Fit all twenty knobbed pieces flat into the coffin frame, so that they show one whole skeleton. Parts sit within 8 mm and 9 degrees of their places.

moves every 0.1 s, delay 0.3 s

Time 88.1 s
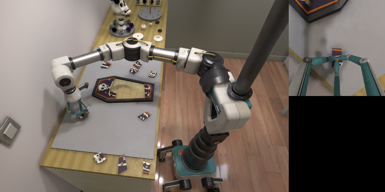C553 R409713384500600500522500402006t500490698i509505699m493504699e482646434

R543497563500481499500
R544498563500480499500
R545499564500479499500
R545498564500479499500
R544499563501480499500
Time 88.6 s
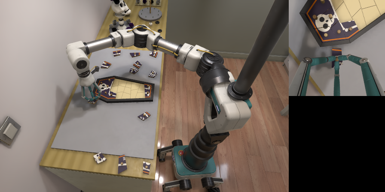C553 R426710410499600500548500412006t500490698i509505699m493504699e497645464

R541499559501481500500
R537500552501483500500
R530504541500486499500
R522509530500490499500e529501519
R513512517500494499500e516502510
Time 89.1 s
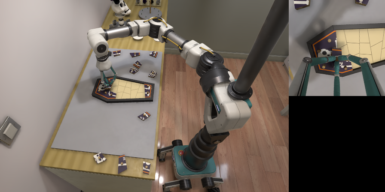C553 R442710434499600500569500428006t500490698i509505699m493504699e514647481

R506510508
R503506502
Ri483489492m517490492
hold
hold
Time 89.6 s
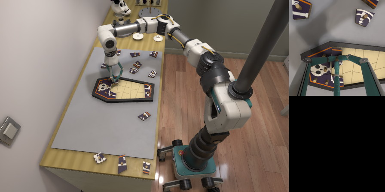C553 R450714445500600500578500437006t500490698i509505699m493504699e526648490

R501499498
R500501498
R500503498
R501505499
R501506499
R501506500
